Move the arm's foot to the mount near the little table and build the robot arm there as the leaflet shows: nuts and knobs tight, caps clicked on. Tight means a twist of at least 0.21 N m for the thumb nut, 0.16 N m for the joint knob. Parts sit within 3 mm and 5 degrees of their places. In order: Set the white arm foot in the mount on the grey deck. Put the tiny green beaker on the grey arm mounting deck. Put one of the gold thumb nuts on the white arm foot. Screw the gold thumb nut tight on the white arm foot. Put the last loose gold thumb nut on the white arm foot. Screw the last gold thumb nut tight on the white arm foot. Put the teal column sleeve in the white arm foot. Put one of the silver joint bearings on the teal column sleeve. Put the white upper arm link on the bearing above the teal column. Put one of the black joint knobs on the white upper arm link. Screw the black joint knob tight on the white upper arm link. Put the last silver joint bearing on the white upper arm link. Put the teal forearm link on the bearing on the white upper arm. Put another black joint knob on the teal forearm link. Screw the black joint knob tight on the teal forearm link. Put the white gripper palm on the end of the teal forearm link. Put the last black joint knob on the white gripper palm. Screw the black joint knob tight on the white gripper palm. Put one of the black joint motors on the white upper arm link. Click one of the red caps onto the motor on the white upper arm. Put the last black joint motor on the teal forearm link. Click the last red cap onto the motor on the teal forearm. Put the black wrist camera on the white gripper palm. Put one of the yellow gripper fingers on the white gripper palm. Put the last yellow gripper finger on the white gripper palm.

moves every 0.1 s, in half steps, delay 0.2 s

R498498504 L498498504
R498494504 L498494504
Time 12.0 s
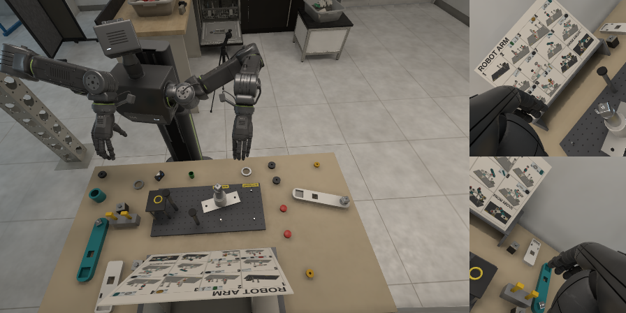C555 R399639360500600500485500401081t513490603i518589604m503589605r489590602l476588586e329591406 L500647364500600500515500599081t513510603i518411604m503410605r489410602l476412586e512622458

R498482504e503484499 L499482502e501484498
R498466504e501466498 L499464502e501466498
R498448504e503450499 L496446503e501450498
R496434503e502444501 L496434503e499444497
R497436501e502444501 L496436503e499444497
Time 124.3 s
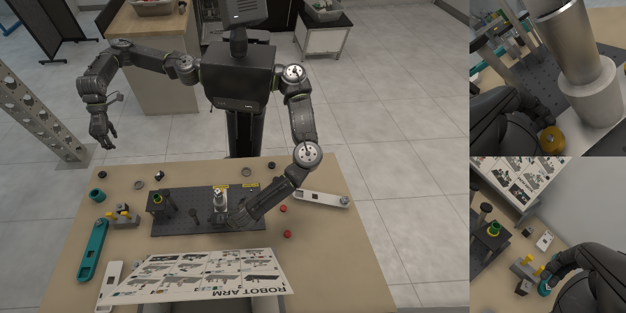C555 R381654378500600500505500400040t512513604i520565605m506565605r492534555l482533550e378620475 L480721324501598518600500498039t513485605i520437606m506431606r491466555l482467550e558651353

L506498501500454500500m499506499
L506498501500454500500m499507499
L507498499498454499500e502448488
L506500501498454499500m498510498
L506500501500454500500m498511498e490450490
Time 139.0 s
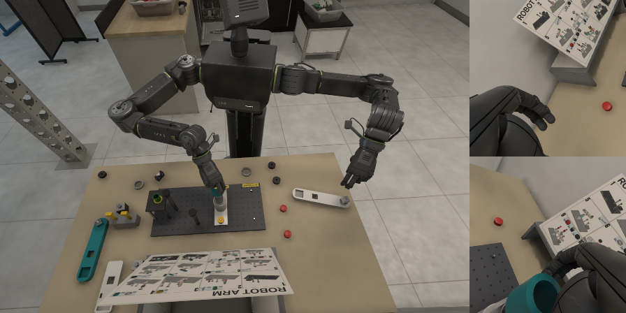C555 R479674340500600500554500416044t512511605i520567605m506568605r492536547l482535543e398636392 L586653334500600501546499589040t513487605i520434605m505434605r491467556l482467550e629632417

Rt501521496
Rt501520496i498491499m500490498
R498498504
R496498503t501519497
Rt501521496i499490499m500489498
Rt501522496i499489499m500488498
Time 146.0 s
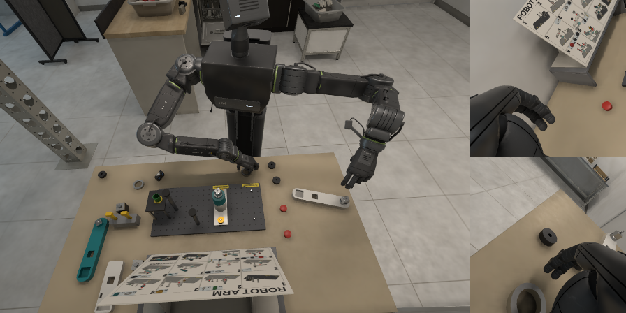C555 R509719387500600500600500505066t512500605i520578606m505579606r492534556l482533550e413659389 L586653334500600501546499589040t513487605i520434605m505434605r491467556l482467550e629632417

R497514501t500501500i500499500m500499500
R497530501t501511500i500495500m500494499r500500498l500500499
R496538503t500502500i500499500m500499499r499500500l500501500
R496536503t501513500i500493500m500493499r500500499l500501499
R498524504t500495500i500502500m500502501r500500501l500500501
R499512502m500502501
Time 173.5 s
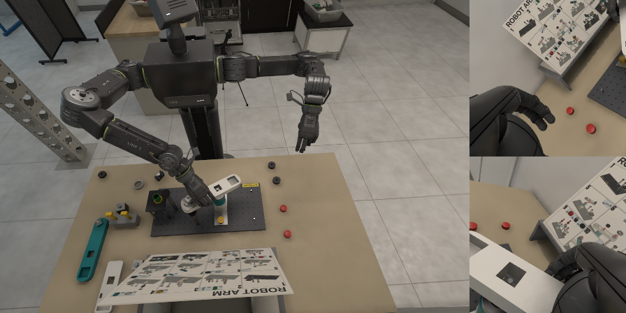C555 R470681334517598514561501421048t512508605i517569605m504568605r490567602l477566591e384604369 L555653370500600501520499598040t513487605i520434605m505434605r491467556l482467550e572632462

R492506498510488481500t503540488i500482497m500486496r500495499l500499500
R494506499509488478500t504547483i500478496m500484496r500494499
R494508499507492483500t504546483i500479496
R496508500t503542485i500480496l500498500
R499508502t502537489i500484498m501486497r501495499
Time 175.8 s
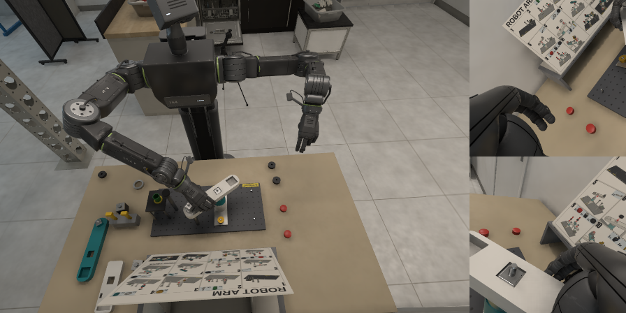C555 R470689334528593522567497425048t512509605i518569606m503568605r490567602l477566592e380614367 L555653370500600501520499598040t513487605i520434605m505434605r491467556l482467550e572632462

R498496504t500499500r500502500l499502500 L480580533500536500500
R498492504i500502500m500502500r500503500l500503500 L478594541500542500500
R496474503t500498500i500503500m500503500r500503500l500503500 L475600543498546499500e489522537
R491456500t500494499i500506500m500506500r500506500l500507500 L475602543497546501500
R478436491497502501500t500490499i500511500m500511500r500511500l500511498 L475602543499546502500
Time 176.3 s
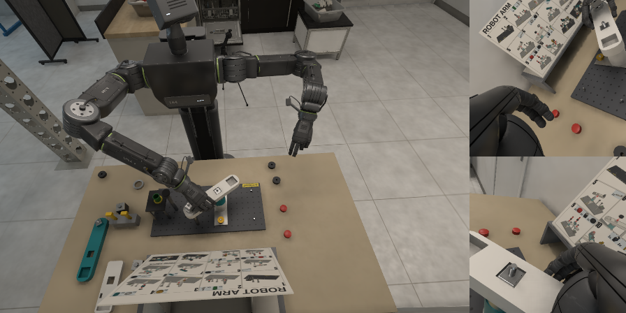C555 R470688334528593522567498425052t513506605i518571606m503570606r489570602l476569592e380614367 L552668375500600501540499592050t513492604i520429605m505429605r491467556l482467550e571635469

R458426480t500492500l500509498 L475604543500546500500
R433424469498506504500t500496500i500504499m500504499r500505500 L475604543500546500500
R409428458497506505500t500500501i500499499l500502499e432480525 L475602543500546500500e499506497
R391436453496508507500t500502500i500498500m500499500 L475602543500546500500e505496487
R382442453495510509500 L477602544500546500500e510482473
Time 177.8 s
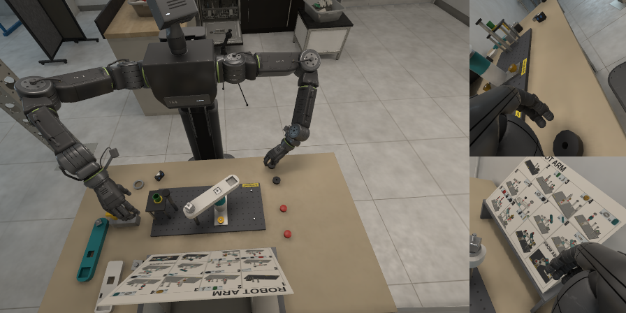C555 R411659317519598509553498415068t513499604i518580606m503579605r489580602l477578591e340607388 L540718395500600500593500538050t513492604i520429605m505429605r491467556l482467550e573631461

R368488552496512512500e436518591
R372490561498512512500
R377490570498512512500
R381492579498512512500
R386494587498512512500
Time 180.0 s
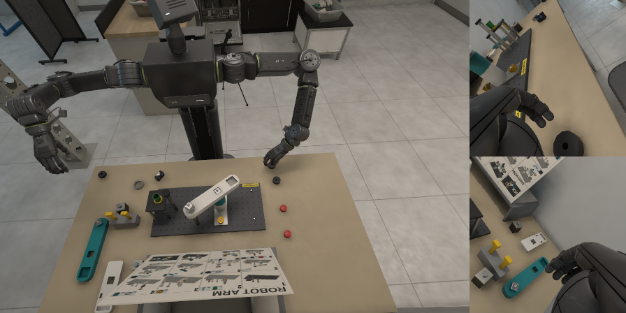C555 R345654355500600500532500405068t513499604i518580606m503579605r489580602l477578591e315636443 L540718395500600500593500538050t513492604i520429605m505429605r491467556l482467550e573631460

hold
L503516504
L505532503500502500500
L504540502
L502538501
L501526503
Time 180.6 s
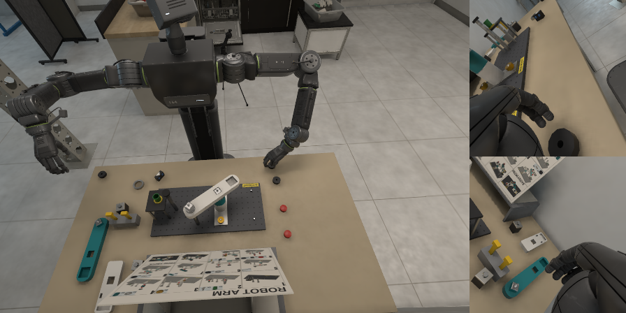C555 R346654355500600500532500405068t513499604i518580606m503579605r489580602l477578591e315636443 L541722395500600500593500537050t513492604i520429605m505429605r491467556l482467550e573632457

hold
hold
R500498504
hold
hold
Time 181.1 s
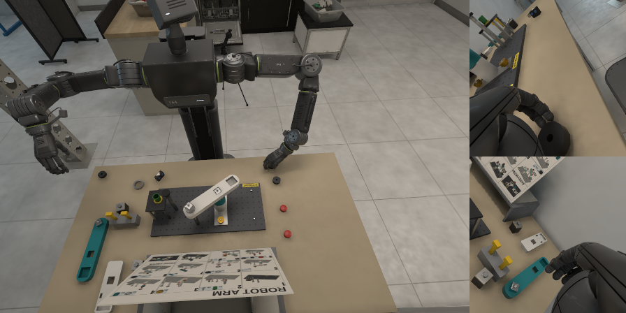C555 R346654355500600500532500405068t513499604i518580606m503579605r489580602l477578591e315636443 L541725395500600500593500537050t513492604i520429605m505429605r491467556l482467550e573632454

Lt500493500i500505500m500506500
Lt500489500i500511500m500511500
Lt500495500i500502500m500502500
Lt501488498i500505499m500505499r500499498l500499499
Lt501480495i499508498m500508497r500500497l501500498
Lt502476493i499512497m500512496l501500498
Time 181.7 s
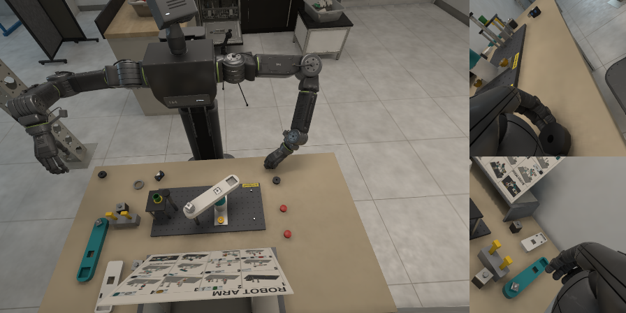C555 R346654355500600500532500405068t513499604i518580606m503579605r489580602l477578591e315636443 L541725395500600500593500537036t513485605i520436606m505436605r491466556l482467550e573632454

Lt501479494i499512498r500500498l501500498
Lt502479494i499512498m500512497r500500498l501500498
Lr500500498
Lr500500498l500500498
Lt502478493r500500498l500500498
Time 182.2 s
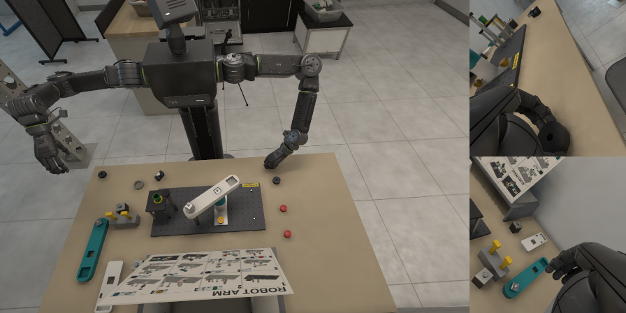C555 R346654355500600500532500405068t513499604i518580606m503579605r489580602l477578591e315636443 L541725395500600500593500537030t513481604i520438605m505437605r491466552l483467547e573632454

hold
Lr500499498l500499498
hold
L499496502
L499480502
L498458499r500499499l500499499
L492432494500498500500
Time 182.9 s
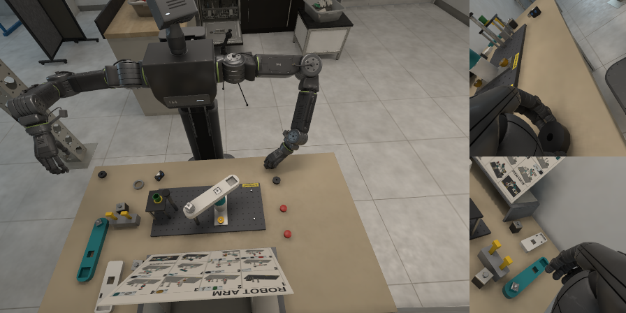C555 R346654355500600500532500405068t513499604i518580606m503579605r489580602l477578591e315636443 L541725395500600500593500537030t513481604i521438605m505437605r492466548l482466543e573632454

L481414485
L461404470500494500500
L443400454500490500500
L427404441500488500500
L420410433500486500500
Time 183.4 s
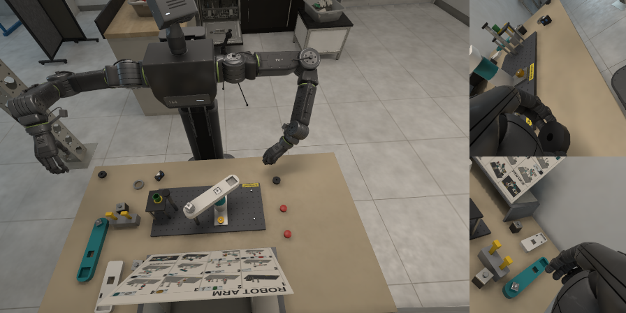C555 R346654356500600500532500405068t513499604i518580606m503579605r489580602l477578591e315636443 L537710391500600500592500539030t513480604i521438605m505437605r492465548l482465543e573631461

L413418429499486502500
L411424425499484502500t503478494r500499499
L407428423499484502500
L405432422499484502500
L404436422499484502500
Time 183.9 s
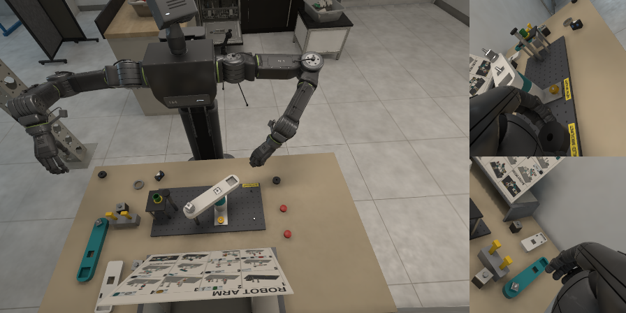C555 R346654355500600500532500405068t513499604i518580606m503579605r489580602l477578591e315636443 L519692376501600500587499548030t513481604i521438605m505437605r492464547l482465543e574629450

L402440421499484502500t502479494i498511498
L400446420499484502500
L400450420497482501500t502481494i498510498m500510497
L402456421497482501500e447470383
L405464422497484501500t502482495e437470388
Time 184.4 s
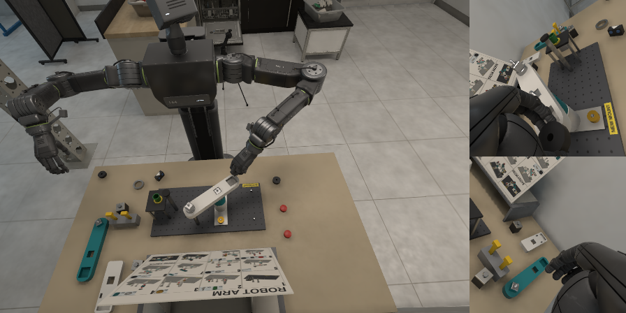C555 R346654355500600500532500405068t513499604i518580606m503579605r489580602l477578591e315636443 L499679358500600501581499558030t513481604i520438605m505438605r492464547l482465543e570626426

L413478429499486502500t502479494i498511498e437474401
L426496438499488502500t502478493m500511496
L452518459500490500500
L475532478i498512497
L492528494t501478493m500511497
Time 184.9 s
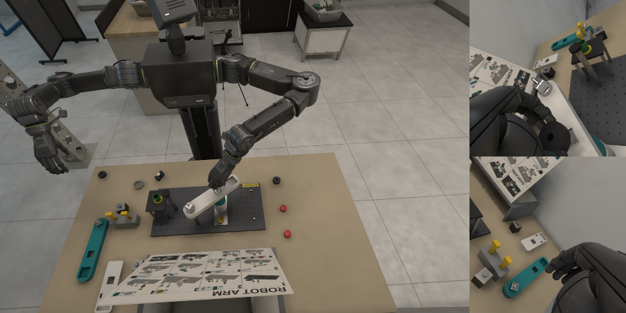C555 R345654355500600500532500405068t513499604i518580606m503579605r489580602l477578591e315637443 L481674343500600501575500567030t514481604i520438605m505438605r492464547l482465543e559620404

hold
L501506503497500501500
hold
L504500502
hold
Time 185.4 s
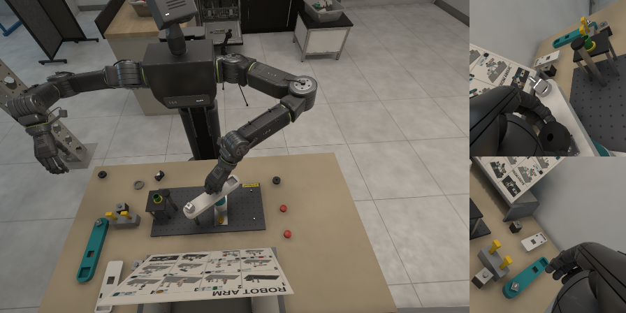C555 R346654355500600500532500405068t513499604i518580606m503579605r489580602l477578591e315637443 L478678341500600500573500568030t514481604i520438605m505438605r492464547l482465543e555622399

L505500503499500502500
L507502504498500504500
L506504506496500503500
L504508505
L503510504
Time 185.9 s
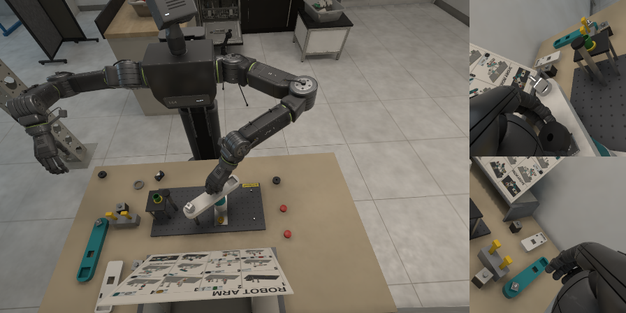C555 R345654355500600500532500405068t513499604i518580606m503579605r489580602l477578591e315637443 L479679341499600499573501568030t514481604i520438605m505438605r492464547l482465543e556623400

L502510501
L502510501
L501510503
L501510503
L501510503
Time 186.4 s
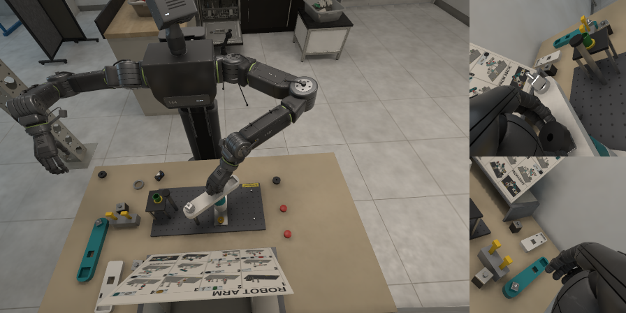C555 R345654355500600500532500405068t513499604i518580606m503579605r489580602l477578591e315637443 L479681341499600498574502568030t514481604i520438605m505438605r492464547l482465543e556623401

L502508501
hold
hold
hold
Lt500478494
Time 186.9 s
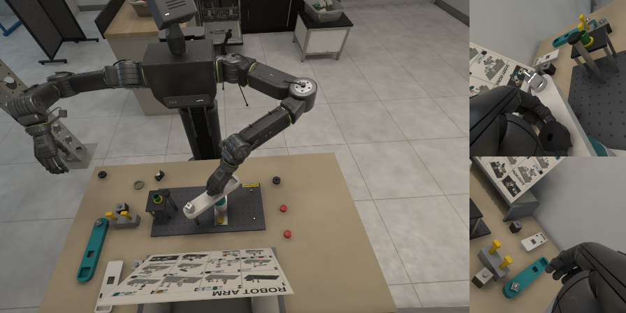C555 R345654356500600500532500405068t513499604i518580606m503579605r489580602l477578591e315637443 L479682341499600498574502568030t514481604i520438605m505438605r492464547l482465543e556624400

hold
hold
hold
L504500502
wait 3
L504502502503500499500t500485496i499507499m500507498
L504502500t500497500i500502500m500502500
L513502489503498499500t500501500i500499500m500499500
L522502480t500502500i500499500m500499500
L537502490t499502500i499498500m500498500
L541500508500500500500t499502500i499498500m500497500
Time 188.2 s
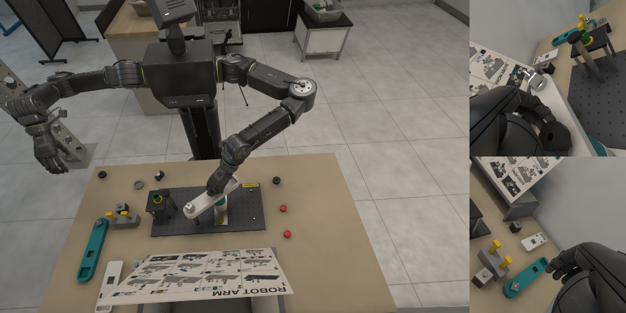C555 R345654356500600500532500405068t513499604i518580606m503579605r489580602l477578591e315637443 L480682340500600500573500568034t514482605i521435605m505437605r492464547l482465543e556624400

L516500525t500504500i499497500m500496500
L487498534m500498500
L469500545i500505500
L463500548i501508500m500501500
L450500521i501510500
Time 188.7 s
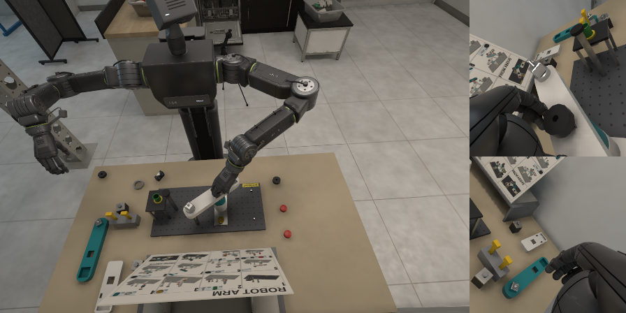C555 R346654355500600501532500405068t513499604i518580606m503579605r489580602l477578591e315637443 L484683341500600500573501569044t514486605i518425605m505433605r492464547l482465543e558625403

L443500483i501509499m501511499
L469498461i501503500m501510499e462496457
L505500457t499502500m500502500r500500501l500500501e484492483
L528500456m500499500r500502505l500502504
L537498456i500499500m500498500
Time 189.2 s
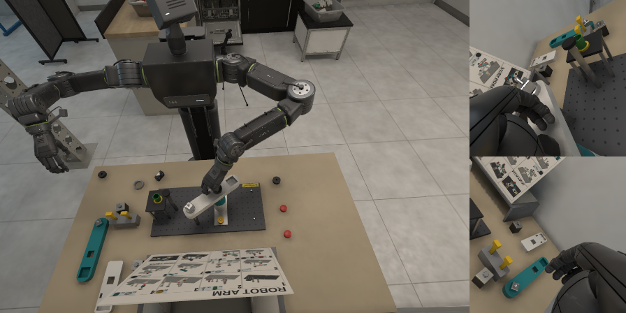C555 R345654356500600500532500405068t513499604i518580606m503579605r489580602l477578591e315637443 L474683342500600500573500568039t514487605i520435605m505435605r492464547l482465543e554625397

L552498487t492493499
L559500525t493490499m500499500
L534500547t498495499r500500501l501500501
L496498550t501499500r500500502
L473498551i500503500l501500501
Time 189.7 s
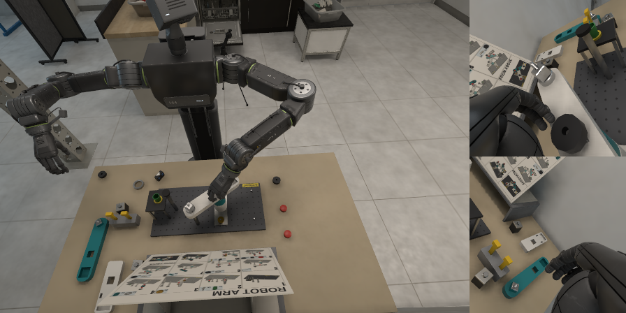C555 R345654355500600501532501405068t513499604i518580606m503579605r489580602l477578591e315637443 L483683337500600500573500568042t512488604i520433605m506434605r492466552l482467546e556625400

L464498551t501501501i501509500r500500502l500500501
L453498520i501512500l500500501
L446500483i500510500m501510499l500500501
L470500459i500502500m500509499l500500501
L503500456i500498500m500502500l500500501e480496478
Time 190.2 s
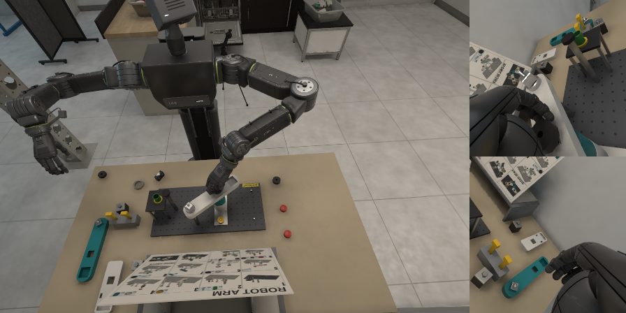C555 R345654355500600501532500405068t513499604i518580606m503579605r489580602l477578591e315637443 L478683345500600500573500569045t512488605i520433605m505427606r492466554l482467548e557625402

Re500496496 L526500455m500499500r500500501l500500501
L536498458i500498500e498494499
L552500487t494492499
L559498525t494490499
L534500547t498495499
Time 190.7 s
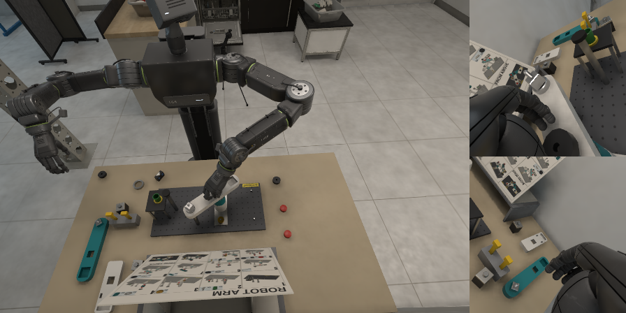C555 R345654356500600500532500405068t513499604i518580606m503579605r489580602l477578591e315636443 L478683337500600501573500568049t516495605i520434605m505434605r492466555l482467549e553625397

L497496548t500499500
L473498551t501501500
L464498551i501509500
L452500522i501512500
L446500483i500510500m501510500
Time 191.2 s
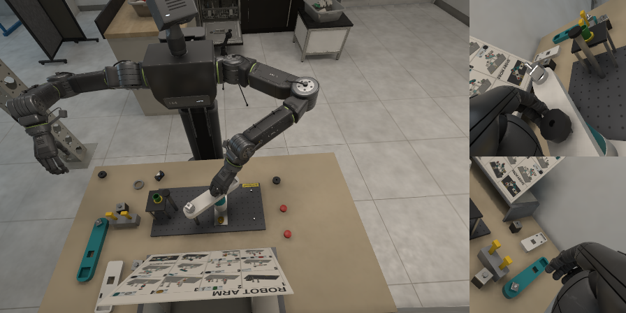C555 R346654355500600501532500405068t513499604i518580606m503579605r489580602l477578591e315637443 L482683342500600500573501569047t512487604i519425605m505430605r492466555l482467549e558625402

L470500459i500502500m501509499
L504500454i500498500m500502500
L526500455m500499500
L536498458t496497500i500498500
L551500489t494492500e518494521
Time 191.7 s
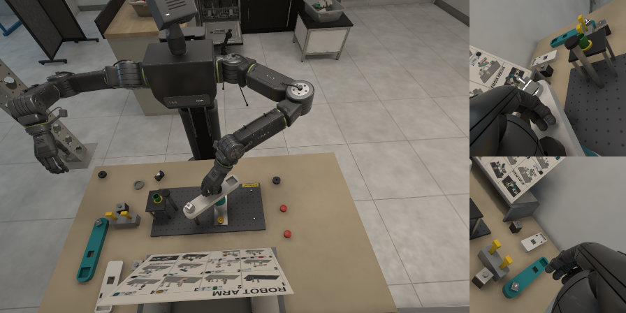C555 R345654356500600500532500405068t513499604i518580606m503579605r489580602l477578591e315637443 L475683340500600501573500568043t516491604i520436605m506435605r492466555l482467549e553625397

L559500525t494490500e539496546
L535498546t498495500
L497498548t500499500
L473498551t502501500
L464498551i501509500
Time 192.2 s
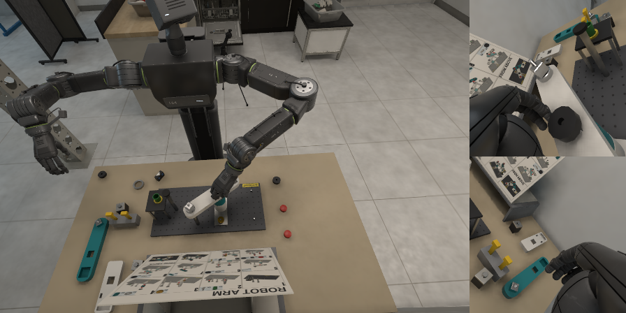C555 R345654355500600501532501405068t513499604i518580606m503579605r489580602l477578591e315636443 L484683339499600500573500568042t511487604i520430605m506434605r492466555l482467549e558625402

L453500520i501511500
L446500483i500510500m501510499
L470500459i500502500m500509499
L503500456i500498500m500502499
L526500455m500499500e494494494
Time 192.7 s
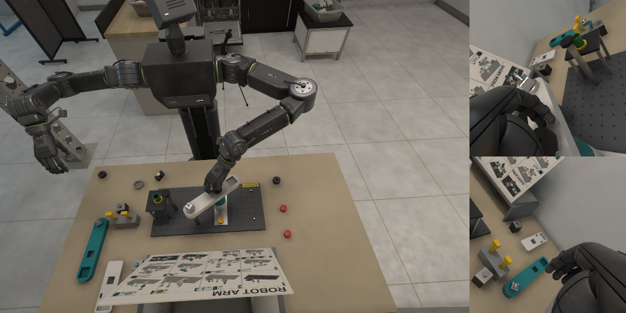C555 R345654356500600500532500405068t513499604i518580606m503579605r489580602l477578591e315637443 L476683344500600500573500568041t513487604i520436605m505432605r492466555l482467549e555625399

L532498453t496497500
L523498460t493493500
Lt493489500
Lt496490500
Lt498494500
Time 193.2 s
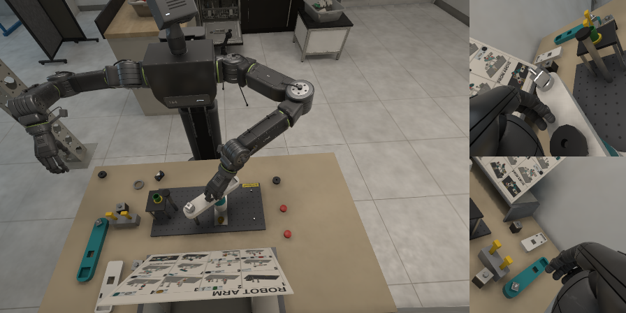C555 R346654356500600500532500405068t513499604i518580606m503579605r489580602l477578591e315637443 L479683335500600500573500568048t514494604i520434605m505434605r492466555l482467549e553624396

Lt500497500
Lt502501500
Lt503502500
Lt504503500
L502500501t503503500
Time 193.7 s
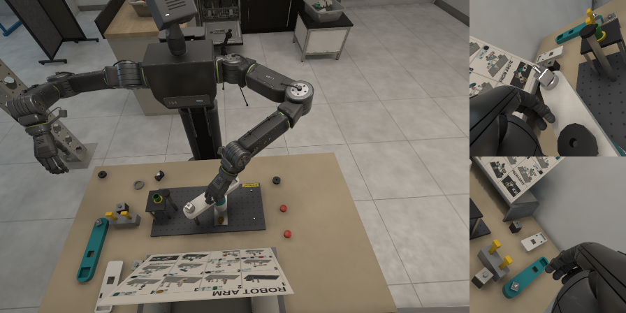C555 R345654356500600500532500405068t513499604i518580606m503579605r489580602l477578591e315637443 L479683334500600500573500568038t510485604i520434605m505434605r492466555l482467549e553624396

L503500504t503503500
Lt503503500
hold
Lt503502500
hold
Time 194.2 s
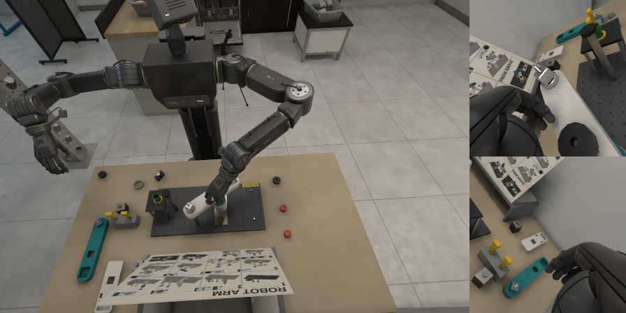C555 R345654355500600500532500405068t513499604i518580606m503579605r489580602l477578591e315637443 L479683333500600500573500568041t512488604i520434605m505434605r492466555l482467549e553624396

hold
L531498528
L551498552
L534498559t500499500
L498498551t499499500
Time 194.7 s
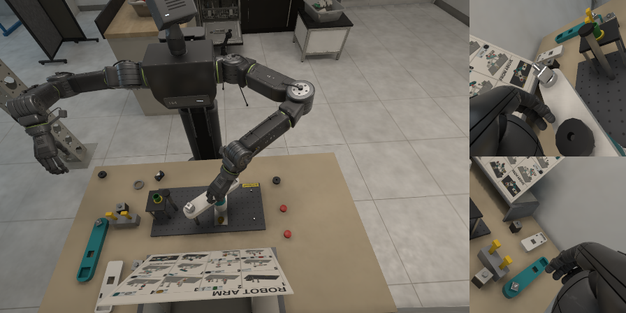C555 R345654355500600501532500405068t513499604i518580606m503579605r489580602l477578591e315637443 L481683336500600500573500568043t514490604i520434605m505434605r492466555l482467549e554625397

L472500549t498499500
L465500549i501511500
L452500522t499499500i501513500
L445500484i500511499m501510499
L471500462i500503500m501510499
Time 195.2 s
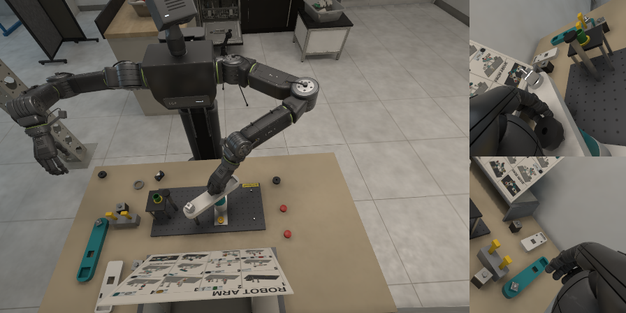C555 R345655355500600501532501405068t513499604i518580606m503579605r489580602l477578591e315637443 L480683345500600500573500569049t513489604i520430605m504425606r492466555l482467549e558625403

L506500455i500498500m500503500l500500501e480496478
Re501500498 L527500453m500499500e491494495
L534498457i500497500
L550500488t494493500
L558500527t495491500
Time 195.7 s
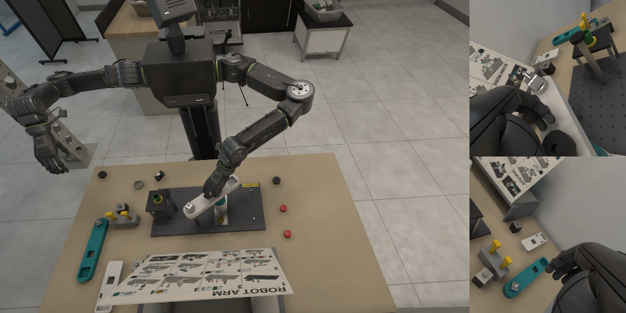C555 R345654356500600501532500405068t513499604i518580606m503579605r489580602l477578591e315636443 L478683338500600501573500568048t517495604i520435605m505434605r492466555l482467550e554624397

L534500547t499496500
L499498549t501500500
L474498549i500504500
L465498549i501510500
L452498522i501513500
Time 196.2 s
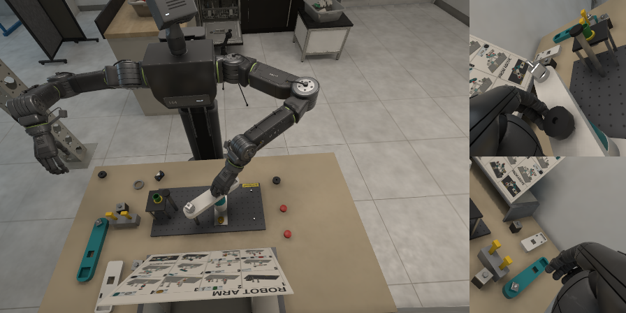C555 R346654355500600501532500405068t513499604i518580606m503579605r489580602l477578591e315637443 L483683341499600500573501569047t512487604i519424605m505433605r492466555l482467550e558625403

L445500484i500512500m501510499
L471500462i500504500m501510499
Re498496499 L506500455i500498500m500503500e482496479
L527500453m500499500e496494495
L535498455t496497500i500497500
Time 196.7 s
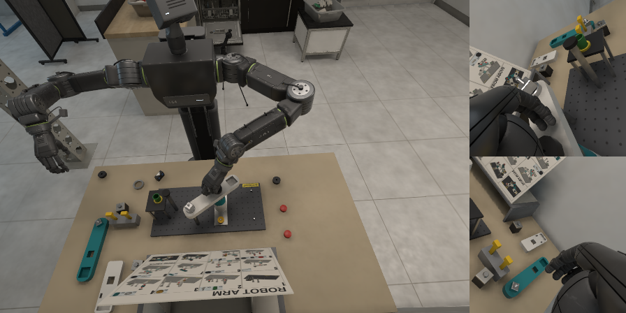C555 R345654356500600500532500405068t513499604i518580606m503579605r489580602l477578591e315637443 L475683341500600500573500568040t514489605i520437605m506435605r492466555l482467550e554625397

L550500488t494493500
L558500527t495491499
L534500547t499496499
L496496550t501499500
L473498551t501501500
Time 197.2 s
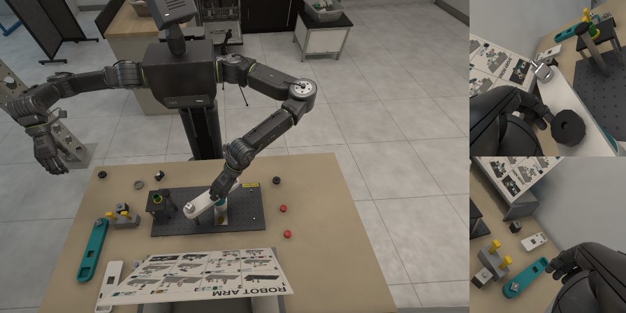C555 R345655355500600501532501405068t513499604i518580606m503579605r489580602l477578591e315637443 L484683338500600500573500568041t511487604i520433605m505434605r492466555l482467550e556625400

L464498551i501509500
L452498522i501512500
L445500484i500511500m501510500e457498450
L471500460i500503500m500510499e463494458
L506500455i500499500m500503500
